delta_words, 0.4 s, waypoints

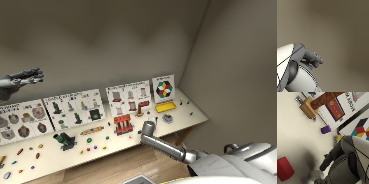R 140 762 393, 43 90 -1, 0 1 100, 9, tips 16 33 134, 17 69 135, 6 47 80, -11 43 71. L -439 214 348, 72 1 69, 69 -12 -72, 104, tips 9 10 133, 25 -112 135, 7 -113 135, -11 -113 131. Base. Camera 800, 0 67 74, 100 0 0

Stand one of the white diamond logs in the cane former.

R right 0 close 6t500503500i500496500m500500500r500500499 L right 0 tipaway 0 B500500500
